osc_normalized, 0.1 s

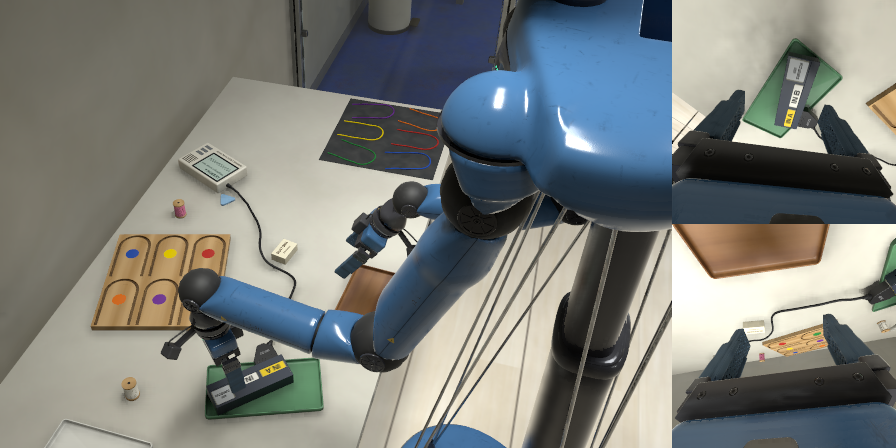R 391 -168 135, 57 9 -82, -9 99 4, 94. L 510 198 146, -7 -7 -100, 75 -67 0, 94. Base. Camera 11 953 1311, 25 -69 -67, -94 -34 -1

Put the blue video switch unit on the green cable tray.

[0.000, 0.000, 0.000, 0.000, 0.000, 0.000, -1.00, -0.007, 0.003, 0.012, 0.000, 0.000, 0.000, -1.00, 0.000, 0.000, 0.000]
